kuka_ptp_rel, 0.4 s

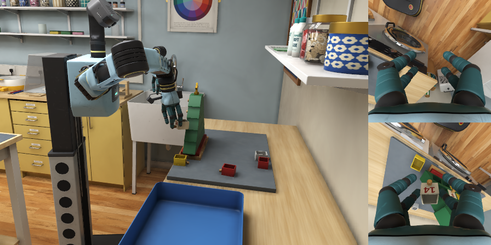R joints 128 52 -117 135 99 -73 -29, 366 -145 1061, 17 4 -98, -29 96 -1, 48, tips 18 -32 131, 19 32 131, -19 25 133, -19 -26 133. L joints 122 105 -103 131 96 -109 -45, 302 399 1082, -1 0 -100, -30 95 0, 50, tips 19 33 131, 19 -33 131, -19 -33 131, -19 33 131. Torso joints 742. Base. Camera 313 -1292 1417, 8 95 -30, 100 -8 2

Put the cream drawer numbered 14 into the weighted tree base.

R: PTP_REL {A1 -7.46, A2 -24.87, A3 -1.96, A4 -0.43, A5 -18.67, A6 3.82, A7 42.55}
R: GRIP(48.2)
L: PTP_REL {A1 0.04, A2 0.01, A3 0.06, A4 0.07, A5 0.06, A6 -0.07, A7 0.07}
L: GRIP(48.7)
